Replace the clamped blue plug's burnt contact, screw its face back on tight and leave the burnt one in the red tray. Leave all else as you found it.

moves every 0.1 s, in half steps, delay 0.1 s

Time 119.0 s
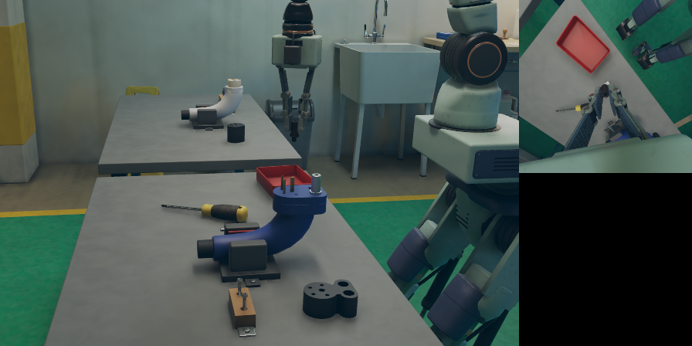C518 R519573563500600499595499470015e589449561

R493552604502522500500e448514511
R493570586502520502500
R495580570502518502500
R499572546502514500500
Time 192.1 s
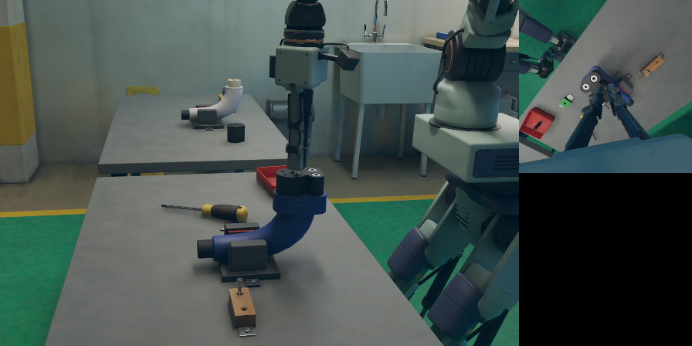C518 R518570484500600500463500407014e600472499

R500500500e469464552
Re469470550
Re469474548
R500502500e469478544
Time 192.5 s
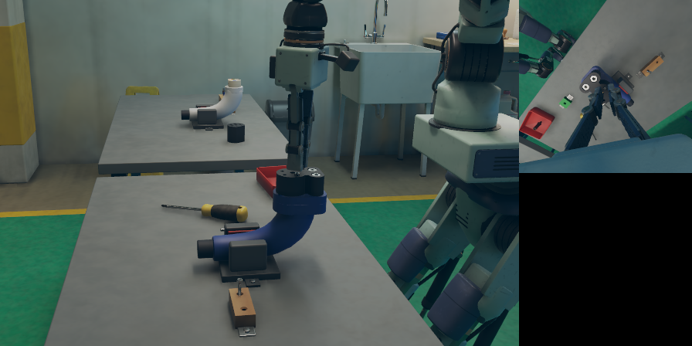C518 R518570484499600500463500407014e593464511

R500502500500500498500e469482542
Re469486540
Re471488540
Re473490538
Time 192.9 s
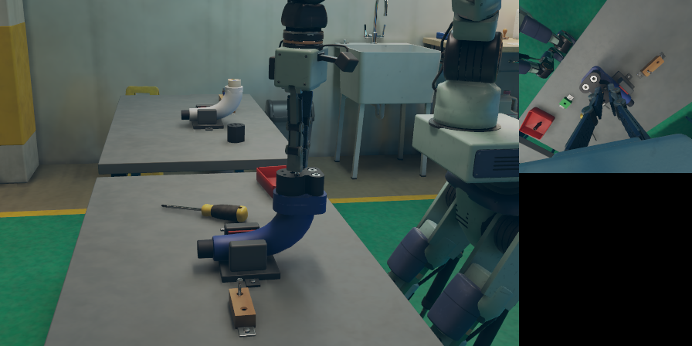C518 R518570484500600500463500407014e586460520

Re474492536
Re478494528
hold
hold
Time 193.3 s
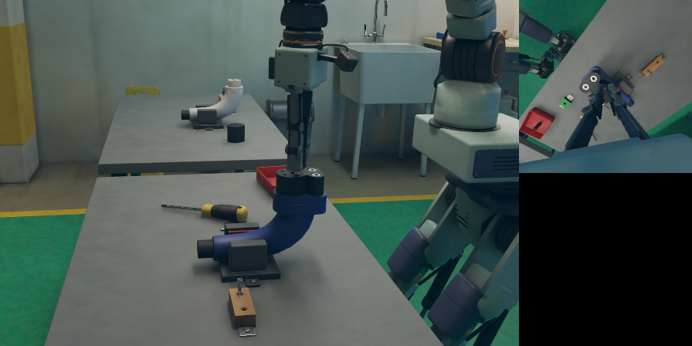C518 R517570484499600500464500407014e581458527

R502500498500454498500
R502500498500408498500
R500500500500390498500
R502502500500390498500
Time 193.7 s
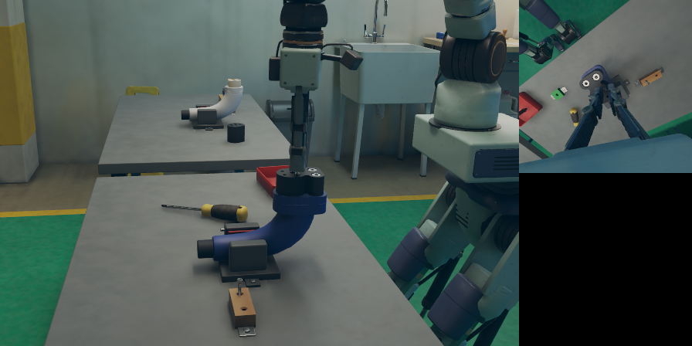C518 R518570484500600500497500400014e579458529

R502502500500390500500
R500500500500388500500
R500498500500388498500
R500500500500390498500
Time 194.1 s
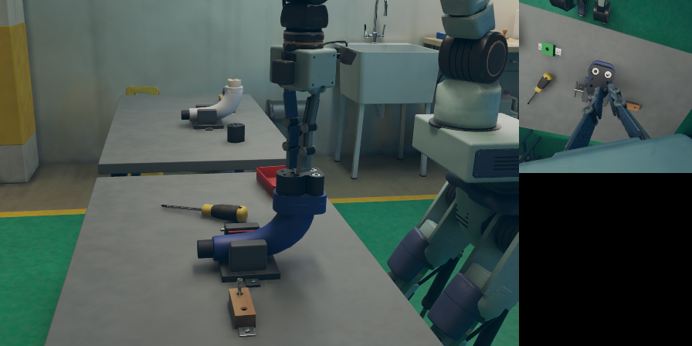C518 R518570484500600500571500430014e576458533

R500502500500390500500
R500500500500390500500
R500500500500390498500
R500500500500390498500
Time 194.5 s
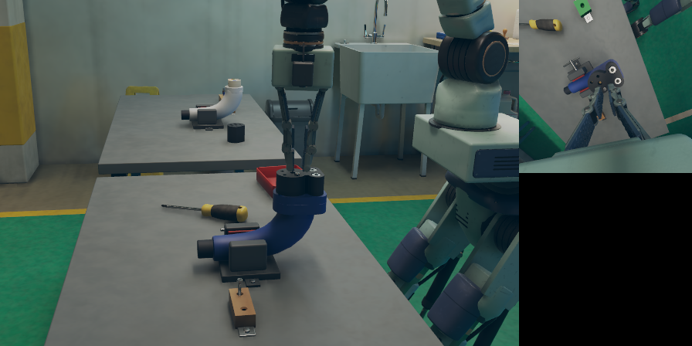C518 R518570484500600501600500506014e573458537

R500500500498388500500
R500500500498388500500
R500502500500388500500e490504512
R500502500500390500500
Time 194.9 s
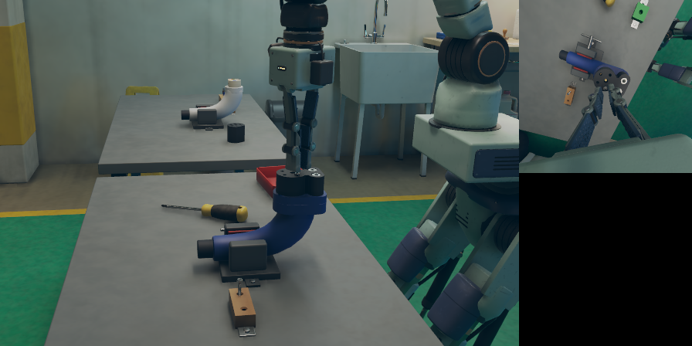C518 R518570484500600500563500578014e570459541

R500500500500390500500
R500498500500390500500
R500500500500388500500
R500500500500396500500
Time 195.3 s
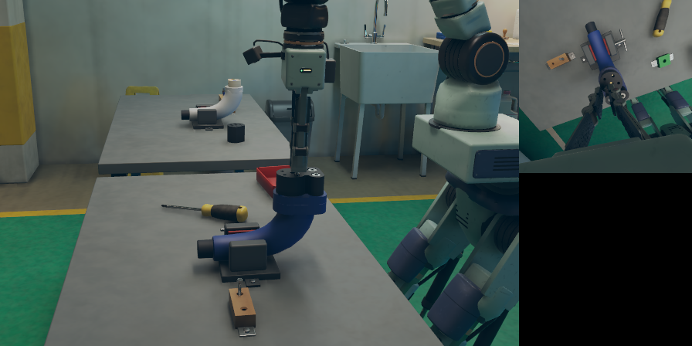C518 R518570484499600500485500599014e567460544

R500500500500434498500
hold
hold
hold
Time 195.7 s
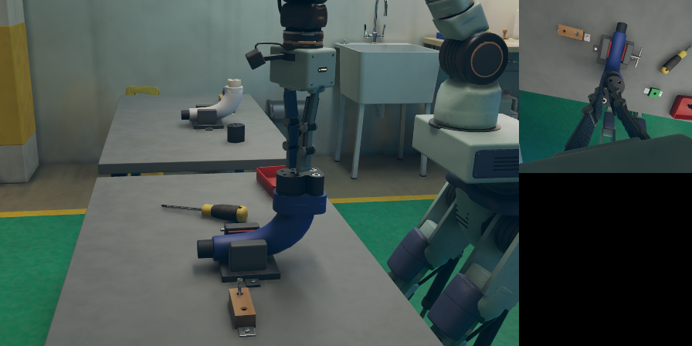C518 R518570484500600500439500579014e564461547

hold
R498514502
R498524502
R498520502498500500500
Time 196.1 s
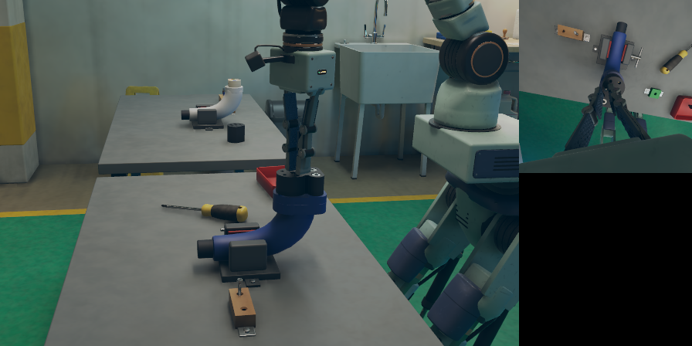C518 R518572484500600500439500580014e564461546

hold
hold
hold
R500504500500546500486
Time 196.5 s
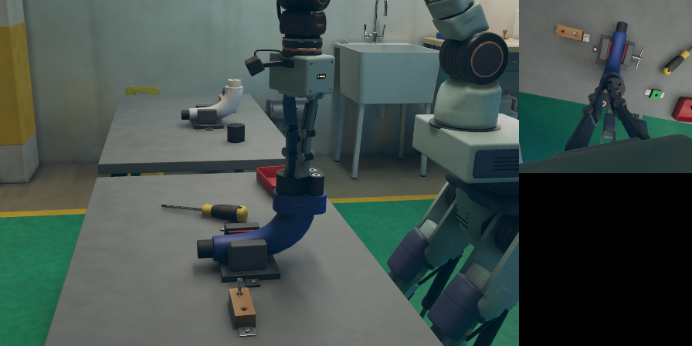C518 R517573484500600499439500579014e563462547

R500500500500594500500
R502500500500614500500
R500500500500614500500
R500500500500614500500
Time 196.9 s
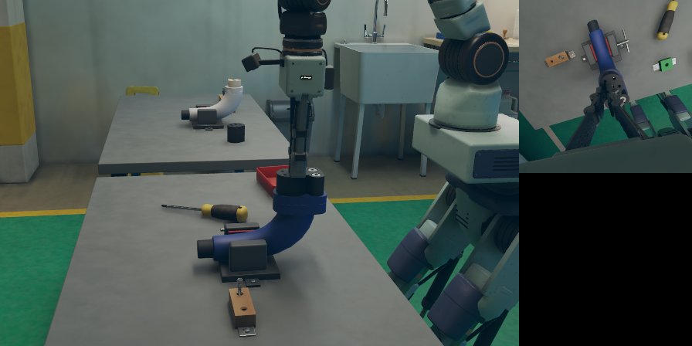C518 R517573484499600500501500600008e566461544

R500498500502614500500
R500498500502612500500
R500498500500614500500
R500498500500614500500
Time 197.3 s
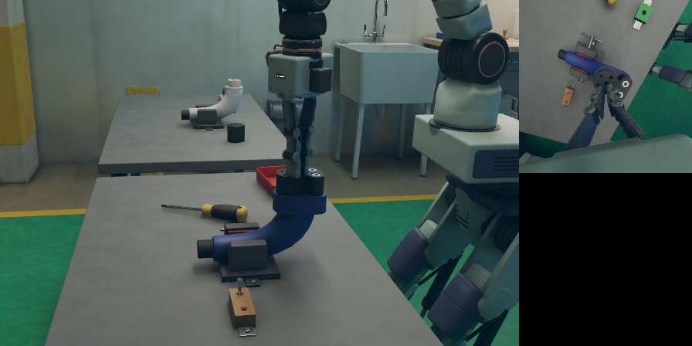C518 R517573484500600500576500565007e569460539

R500498500500612500500
R500498500502612502500
R498498500502614502500
R498498500500614500500
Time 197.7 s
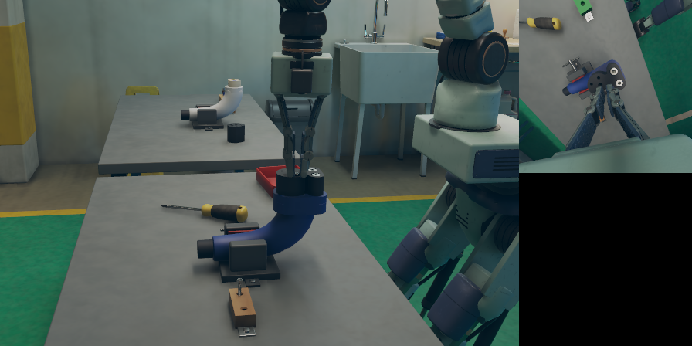C518 R517573484500600501599500486008e573459535

R498498500500614500500e518498478
R498498500500612502500
R498500500500612502500
R500500502500614502500
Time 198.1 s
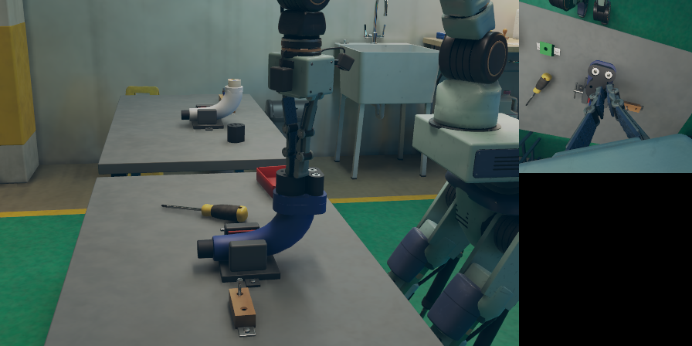C518 R517573484500600500555500416008e576459531

R500498502500614500500
R500498502500612500500
R500498502500612500500
R500498500502614502500
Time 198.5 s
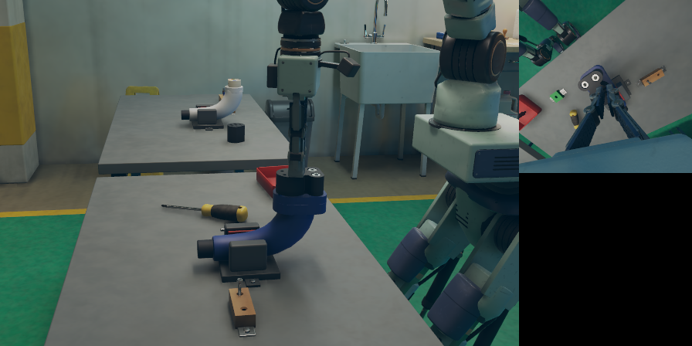C518 R517573484501600499474500404008e579459527

R500498500502614502500
R500498500500614500500
R500498500498614500500
R500498500500614502500
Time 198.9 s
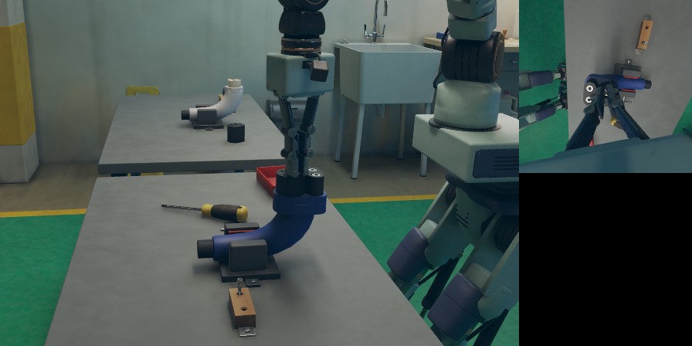C518 R517573484501600500410501457008e582460523

R498498498500614502500
R498498498500614502500
R498498500500614502500
R496498500500614502500e524512470
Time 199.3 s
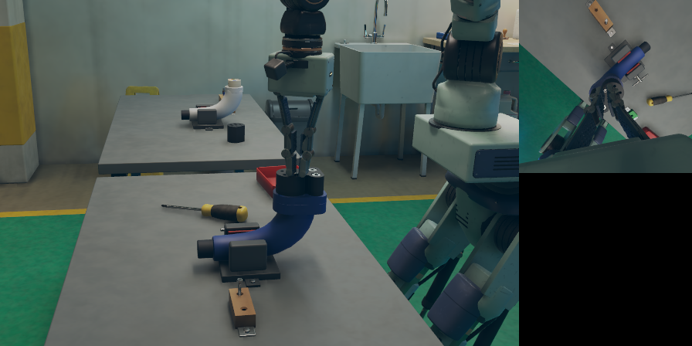C518 R518573484500600500408501539008e586461519

R496498500500606502500
R496498500500568502500
hold
hold
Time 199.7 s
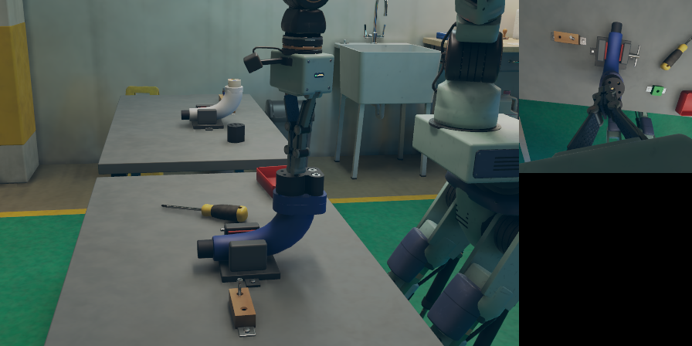C518 R517572484499600499448500585000e590463514

hold
R502500502500500500500
hold
hold
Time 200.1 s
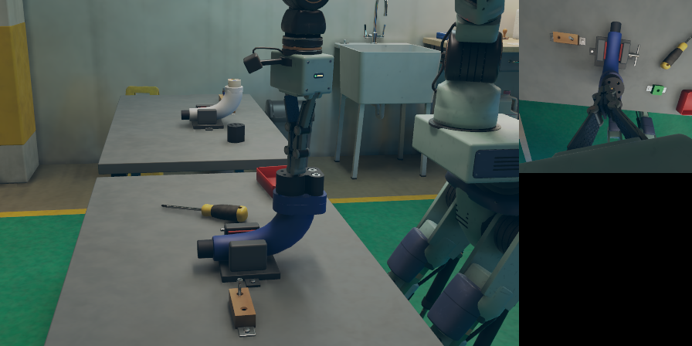C518 R517573484499600499448500585000e590463514

R500500500500500500518
hold
hold
hold
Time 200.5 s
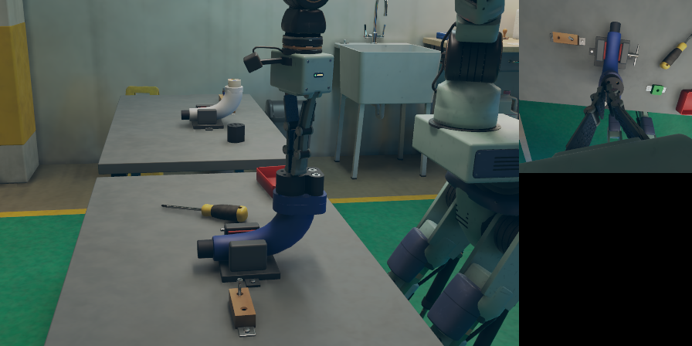C518 R517572484499600499448500585013e590463514

R502502498500500500496
hold
R500500500502500498500
hold
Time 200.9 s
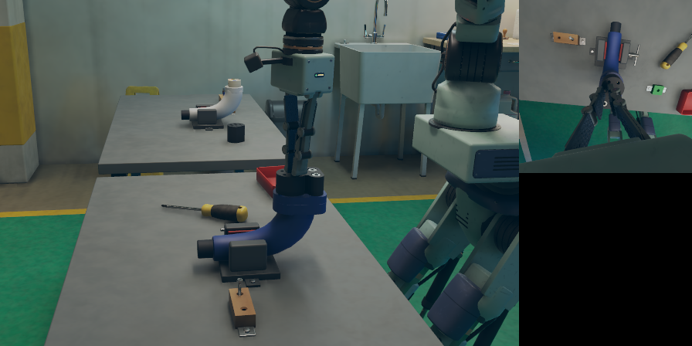C518 R517572484499600499448500585013e590463514

hold
hold
hold
R500502498500450500500
R500502498500400500500
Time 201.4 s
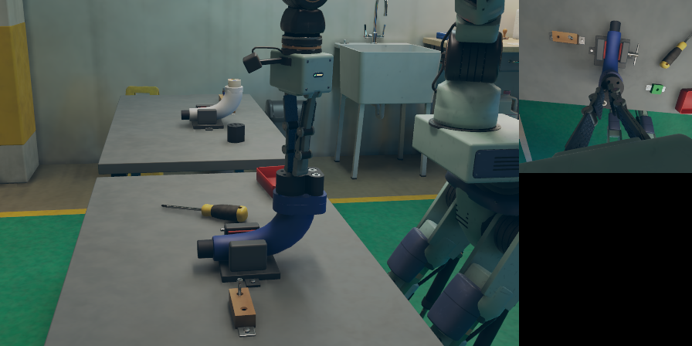C518 R517572484500600500448500585014e590463513

R500502500500382498500
R500500500500382498500
R498500500500382500500
R500500500500384500500
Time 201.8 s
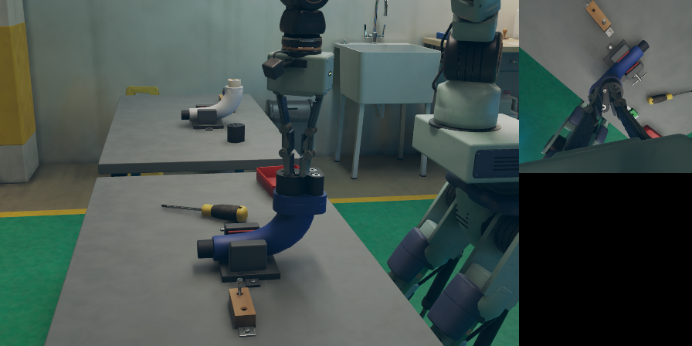C518 R517572484500600500402500521014e586461519

R500500500500380498500
R500500500500380498500
R500502500500382498500
R502500500500382500500
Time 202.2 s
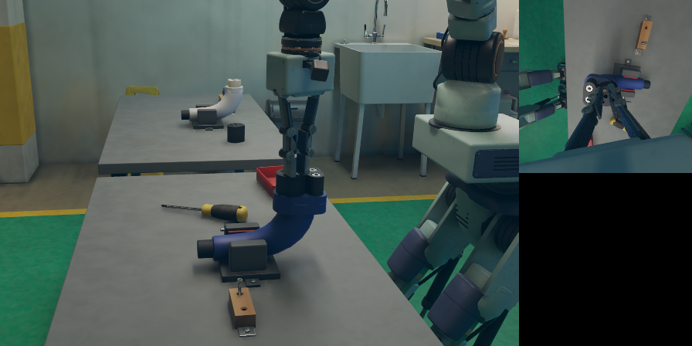C518 R517572484500600500422500438014e582460524

R500500500500382500500
R500500500500382498500
R498500500500382498500
R500500500500382500500e490498514
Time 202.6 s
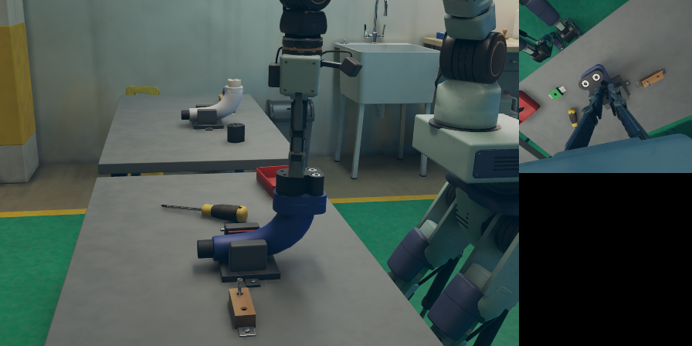C518 R517572484500600500499500400014e578459529

R502500500500380500500
R500502500500382498500
R498502500500382498500
R500500500500382500500
